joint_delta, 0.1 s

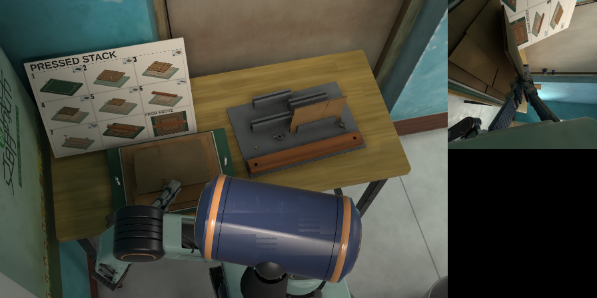R joints -82 58 -3 109 -56 82 66, 320 248 837, 73 -64 -21, 28 1 96, 4. Torso joints 291. Camera -247 237 2163, 44 -10 -89, -21 -98 0

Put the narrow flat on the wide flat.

R495513499494501502514496
